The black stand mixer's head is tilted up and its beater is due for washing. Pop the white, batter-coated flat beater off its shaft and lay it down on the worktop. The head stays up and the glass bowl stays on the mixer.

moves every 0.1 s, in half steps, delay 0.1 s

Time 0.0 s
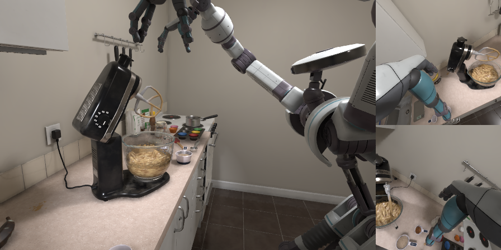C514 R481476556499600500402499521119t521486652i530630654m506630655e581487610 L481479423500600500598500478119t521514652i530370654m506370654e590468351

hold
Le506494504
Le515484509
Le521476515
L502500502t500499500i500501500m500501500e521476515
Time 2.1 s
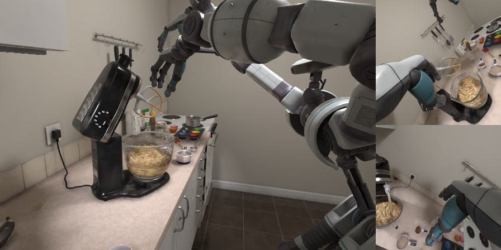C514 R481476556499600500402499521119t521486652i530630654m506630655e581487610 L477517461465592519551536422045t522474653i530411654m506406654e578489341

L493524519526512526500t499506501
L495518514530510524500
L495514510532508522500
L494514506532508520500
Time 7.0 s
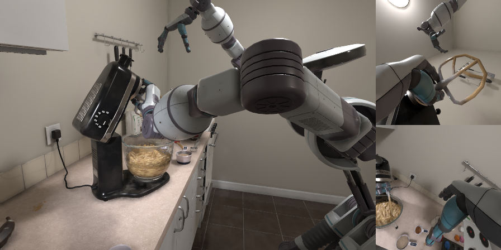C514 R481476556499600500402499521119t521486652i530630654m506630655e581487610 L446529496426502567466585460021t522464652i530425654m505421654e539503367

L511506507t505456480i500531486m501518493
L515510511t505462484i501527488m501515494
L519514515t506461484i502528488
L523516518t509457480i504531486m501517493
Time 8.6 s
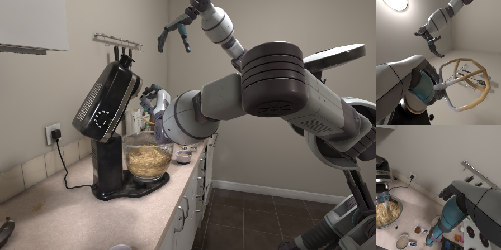C514 R481476556499600500402499521119t521486652i530630654m506630655e581487610 L457535499426502567465585459019t517464652i530429653m506421654e541505364

L554502436491496489500
L557502424483494483500
L552510416478494478500
L538516415476492472500
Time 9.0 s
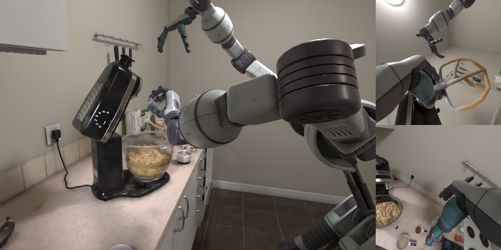C514 R481476556499600500402499521119t521486652i530630654m506630655e581487610 L467536485425515564474583451019t517464652i530429653m506421654e552504351

L520524418476492470500
L508528421474492472500
L497532426474492472500
L489532433474492472500
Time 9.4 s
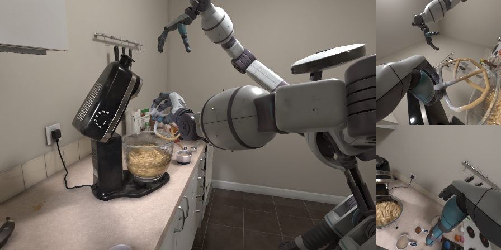C514 R481476556499600500402499521119t521486652i530630654m506630655e581487610 L471543467426541554494576435019t517464652i530429653m506421654e572507334

L482534441474492472500e533498484
L476534446476490472500t511453478e521454509
L472534450476490474500e513402537
L468534452476490474500e505360570
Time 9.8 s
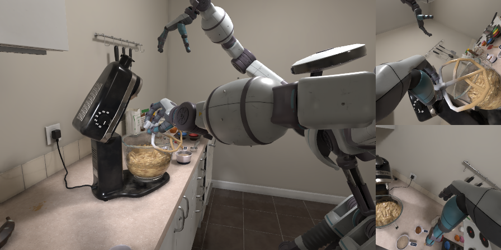C514 R481476555499600500402499521119t521486652i530630654m506630655e581487610 L467552454434564540513562423019t517464652i530429653m506421654e580506331

L469536456476490474500e495348597
L467538456474490474500e484356615
L463542457474490472500e471374628
L459546457474490472500e460396637
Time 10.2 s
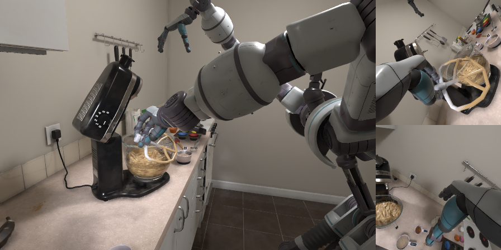C514 R482476556499600500402499521119t521486652i530630654m506630655e581487610 L460562442448583521530541414019t518464652i530428653m506421654e577471355

L457546461474490474500e452422634
L462546467476492476500e450454610
L464544471478492476500e451488570
L464548471480492477500e450514536
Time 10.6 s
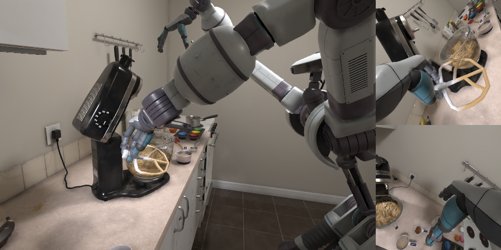C514 R481476556499600500402499521119t521486652i530630654m506630655e581487610 L453572434461592505539521411019t518464652i530428653m506422654e570461374

L462550471480492479500e447528520
L458558469478492478500e441538518
L452572467476490476500e429550521
L450586468478492478500e425564517
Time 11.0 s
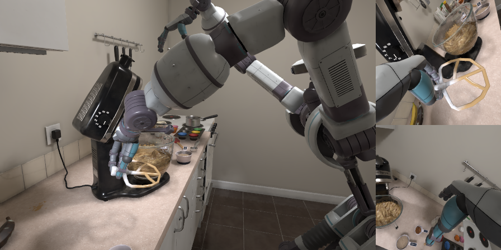C514 R482476555499600500402499521119t521486652i530630654m506630655e581487610 L445584427477597488546500411019t518464652i530428653m506422654e558466380

L452592471485494483500e428574507
L462594473491496489500e441580488
L472588478496498496500e458582469
L485578485e471576462
